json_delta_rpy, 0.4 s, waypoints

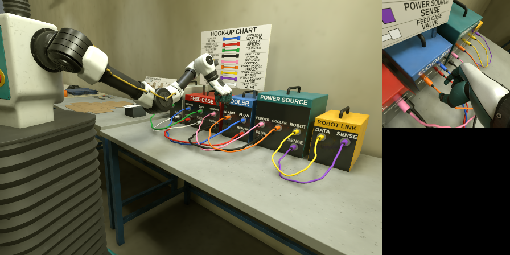R 590 -516 192, 32 12 -94, -9 -98 -16, 13, tips 15 27 125, 15 67 125, 7 43 73, -10 40 66, -21 39 60. Base. Camera -476 -747 377, 90 33 -28, 35 -94 3

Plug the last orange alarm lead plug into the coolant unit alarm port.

{"arm": {"position": {"x": -8.3, "y": 4.8, "z": 11.6}, "rotation": {"roll": 0.7, "pitch": 2.1, "yaw": 6.7}, "thumb": {"thumb_x": 0.0, "thumb_y": 0.1, "thumb_z": 0.0}, "index": {"index_x": -0.2, "index_y": 0.5, "index_z": -0.2}, "middle": {"middle_x": 0.0, "middle_y": 0.5, "middle_z": 0.9}, "little": {"little_x": -0.1, "little_y": 0.0, "little_z": -0.5}}, "base": {"forward": -0.3, "left": 0.0, "turn_left": 0.0}}
